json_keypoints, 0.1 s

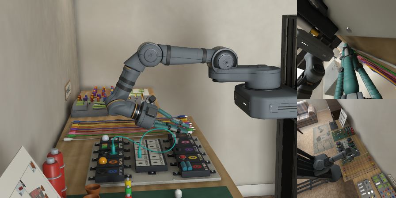R 365 -25 21, -92 -4 -40, 40 1 -92, 15. Camera 596 1640 515, -5 -98 -21, -100 6 -3
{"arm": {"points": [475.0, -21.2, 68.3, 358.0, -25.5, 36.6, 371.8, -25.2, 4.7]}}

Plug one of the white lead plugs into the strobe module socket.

{"arm": {"points": [477.1, -19.7, 109.2, 364.8, -23.1, 65.8, 373.5, -23.0, 47.9]}}
